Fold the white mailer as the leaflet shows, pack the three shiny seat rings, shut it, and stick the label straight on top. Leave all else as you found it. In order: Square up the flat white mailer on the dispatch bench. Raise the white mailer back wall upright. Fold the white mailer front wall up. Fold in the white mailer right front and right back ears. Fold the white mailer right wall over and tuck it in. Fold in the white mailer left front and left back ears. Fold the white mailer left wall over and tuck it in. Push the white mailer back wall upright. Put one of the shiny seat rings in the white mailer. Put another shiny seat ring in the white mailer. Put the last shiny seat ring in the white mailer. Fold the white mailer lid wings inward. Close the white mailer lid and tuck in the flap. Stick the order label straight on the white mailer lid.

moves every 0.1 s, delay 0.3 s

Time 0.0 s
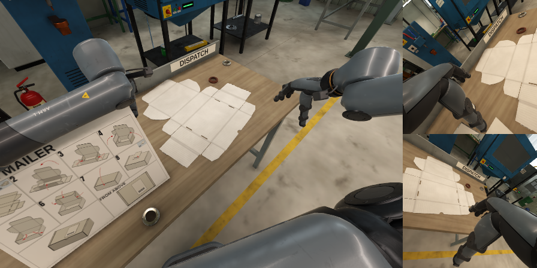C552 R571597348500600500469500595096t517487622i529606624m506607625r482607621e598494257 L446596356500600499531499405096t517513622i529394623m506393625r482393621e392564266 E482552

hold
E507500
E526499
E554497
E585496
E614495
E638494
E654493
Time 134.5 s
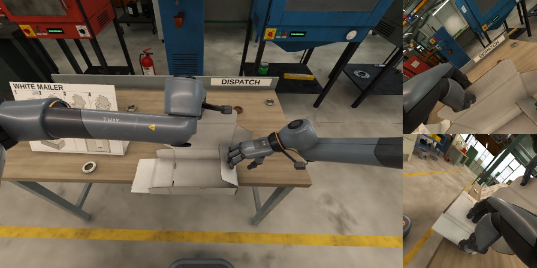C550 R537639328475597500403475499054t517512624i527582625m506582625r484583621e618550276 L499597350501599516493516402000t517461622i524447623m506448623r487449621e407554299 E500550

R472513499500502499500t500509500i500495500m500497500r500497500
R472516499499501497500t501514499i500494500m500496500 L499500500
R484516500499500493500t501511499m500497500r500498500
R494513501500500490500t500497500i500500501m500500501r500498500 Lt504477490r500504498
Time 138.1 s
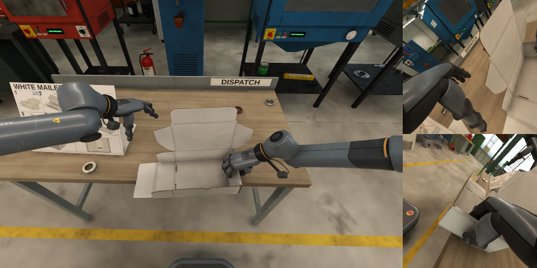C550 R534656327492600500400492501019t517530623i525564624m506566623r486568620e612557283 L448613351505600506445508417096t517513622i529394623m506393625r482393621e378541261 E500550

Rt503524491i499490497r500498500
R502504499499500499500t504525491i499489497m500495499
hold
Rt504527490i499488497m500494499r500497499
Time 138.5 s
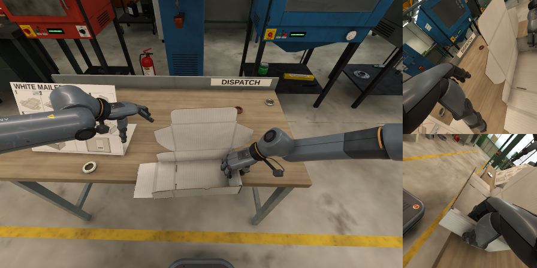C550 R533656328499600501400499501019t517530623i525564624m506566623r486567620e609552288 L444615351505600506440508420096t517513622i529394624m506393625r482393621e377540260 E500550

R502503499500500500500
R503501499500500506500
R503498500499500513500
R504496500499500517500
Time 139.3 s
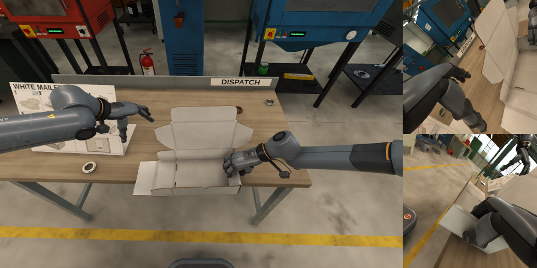C550 R534655327480598499402480501017t517533623i525566625m506567625r486567620e613559281 L444615351505600505440507420096t517513622i529394624m506393625r482393621e377540260 E500550

R499500500500500500500
R498503500500500493500
R497505499500500485500
R496506500500500481500
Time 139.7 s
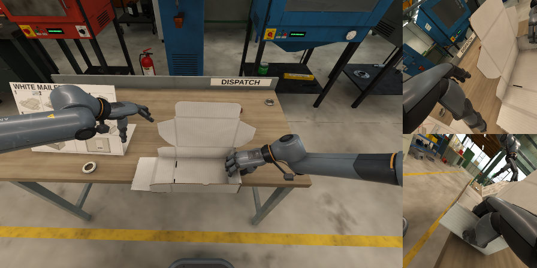C550 R534654327471596500404471501017t518533622i525566625m506567625r486567620e616563277 L444615351505600506440508420096t517513622i529394624m506393625r482393621e378540260 E500550

R496506501500500481500
R498504500500500488500
R501504500500500495500t503525490i499487496m500495499r500499500
hold
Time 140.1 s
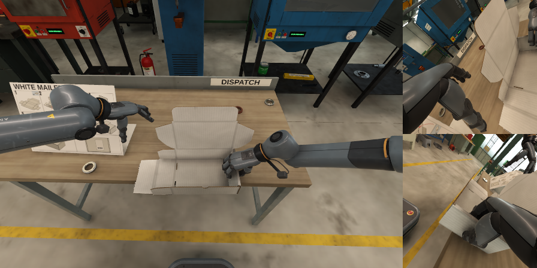C550 R533656327495600500400495501017t518532623i525564624m506565623r486566620e610554286 L444615351505600506440508420096t517513622i529394624m506393625r482393621e377540260 E500550

R503504499499500499500
L501500501
hold
hold
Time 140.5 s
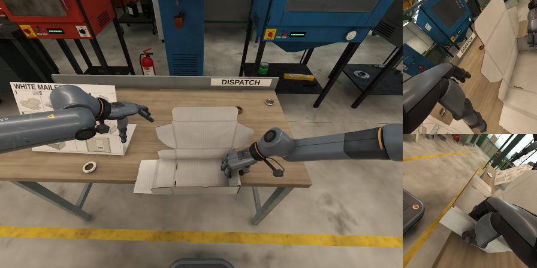C550 R533656328499600501400499501017t518531623i525564624m506565623r486565620e609552288 L444615351505600506440508420096t517513622i529394624m506393625r482393621e378540260 E500550

R503501499500500507500
R504498499500500515500
R505496500500500518500
R505494500500500517500
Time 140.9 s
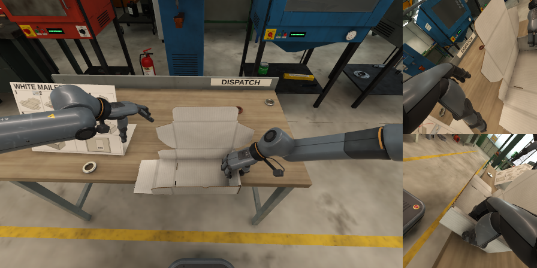C550 R534656327498600500400498501017t518531623i525564624m506565623r486565620e609552288 L444615351505600506440508420096t517513622i529394624m506393625r482393621e378540260 E500550

R503496500500500512500
R500498501500500506500t502522491i499485495m500493497r500497499 L498500499
hold
R499500500500500499500
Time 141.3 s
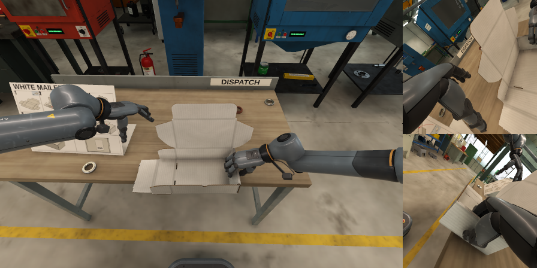C550 R534654327474596500404474501015t518535622i525565625m506566624r486567620e615562278 L444615351505600506440508420096t517513622i529394624m506393625r482393621e377540260 E500550

R499503499500500492500
R497505499500500485500 L501500500
R496506500500500481500
R496506500500500481500
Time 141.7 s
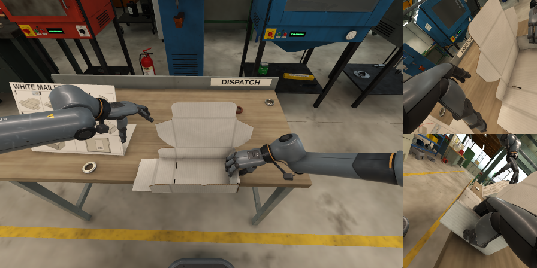C550 R534654327473596500404473501014t518535622i525565625m506566624r486566620e616563277 L444615351505600506440508420096t517513622i529394624m506393625r482393621e378540260 E500550

R498504501500500488500
Ri499487496m500496499r500499500
hold
hold
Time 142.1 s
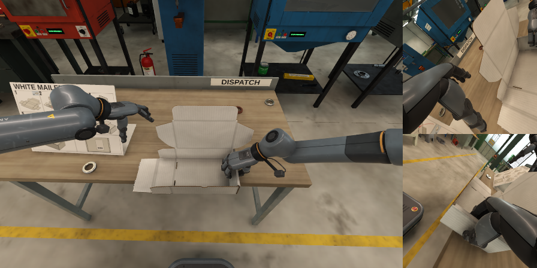C550 R534656327498600500400498501014t518533623i525563624m506564623r486564620e611554286 L444615351505600506440508420096t517513622i529394624m506393625r482393621e378540260 E500550

R502504499
hold
R503502499500500505500
R504499499500500512500
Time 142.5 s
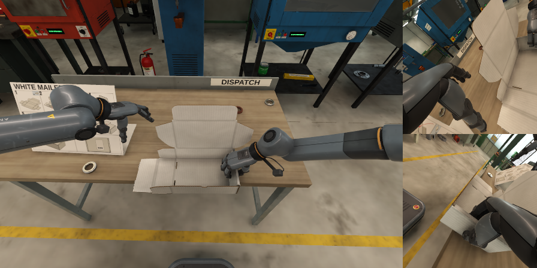C550 R533656328499600500400499501014t517533623i525563624m506564623r486564620e609553288 L444615351505600506440508420096t517513622i529394624m506393625r482393621e377540260 E500550

R505496499500500517500
R505494500500500518500t502525490i499486496m500494500
R504495500500500514500
R501497500501500508500t502522491i499484495m500492498r500497500
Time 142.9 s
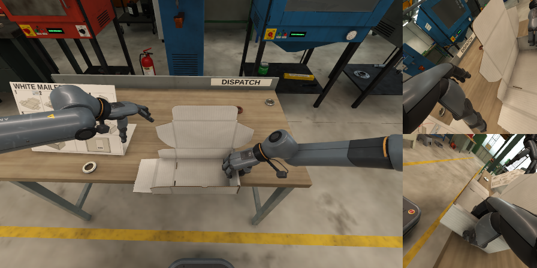C550 R534656327487599500401487501014t517534622i525563624m506564623r486565620e612556284 L444615351505600505440507420096t517513622i529394624m506393625r482393621e378540260 E500550

R499498500
hold
R499502500500500494500r500495499
R497505500499500486500
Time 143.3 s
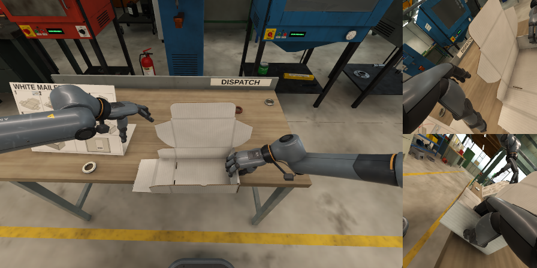C550 R534654327471596500404471501011t517537622i525564625m506565625r486566621e616564277 L444615351505600506440508420096t517513622i529394624m506393625r482393621e378540260 E500550

R496506500499500482500
R496507500500500480500
R497505500500500486500
R500504500500500493500t503524490i499488496m500496499
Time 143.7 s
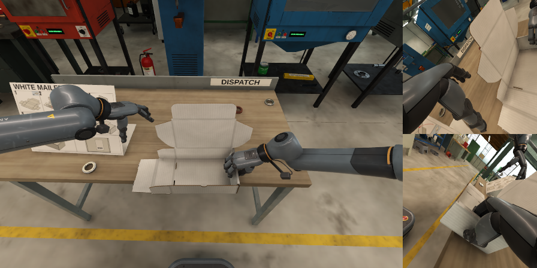C550 R534655327483599500401483501011t517536622i525562624m506563624r486564621e614561280 L444615351505600506440507420096t517513622i529394624m506393625r482393621e377540260 E500550

hold
hold
hold
hold
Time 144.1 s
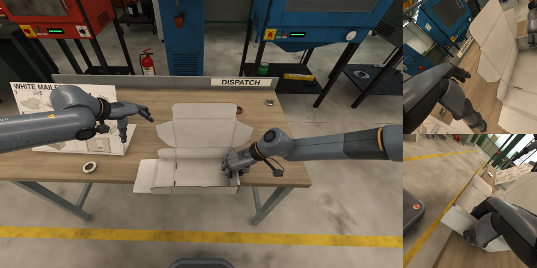C550 R534656328500600500400500501011t517534623i525561624m506562623r486562620e610553288 L444615351505600506440508420096t517513622i529394624m506393625r482393621e378540260 E500550

hold
R502504499
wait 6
Rt503519492i500492497m500497499 L494511498500503500500
Rt501507498i500497499m500499500r500499500 L488522496500506501500
R501504500t500499500i500501500m500501500r500501500 L484527494499507501500
